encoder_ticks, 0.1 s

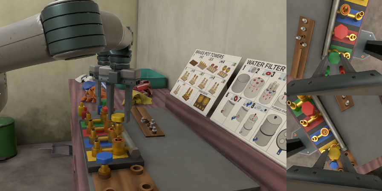R joints 112 48 -105 119 -77 85 -162, 516 -235 987, -1 0 -100, 77 -64 0, 50. L joints 94 28 -86 114 95 -93 -161, 517 73 954, 0 0 -100, -93 -37 1, 50. Torso joints 650. Base. Camera 344 -1045 1277, 29 92 -25, 96 -29 4
3317,2592,859,3404,1177,3012,210,50,3112,2361,1065,3350,3129,987,213,50,650,0,0,2048

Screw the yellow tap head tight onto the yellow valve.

3316,2592,858,3405,1176,3011,211,40,3116,2359,1060,3350,3126,987,329,64,650,0,0,2048
